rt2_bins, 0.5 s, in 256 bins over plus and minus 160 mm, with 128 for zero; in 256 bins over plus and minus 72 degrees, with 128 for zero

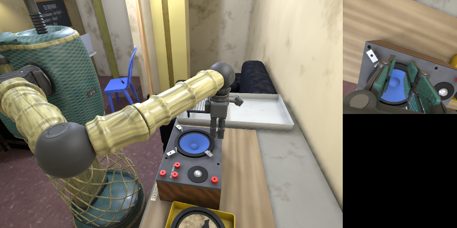R 807 -63 1063, -1 -1 -100, 11 -99 1, 27. Base. Camera 854 -664 1551, -30 78 -56, 95 31 -8

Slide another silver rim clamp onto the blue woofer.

0 130 191 120 128 128 197 193 128 128 128
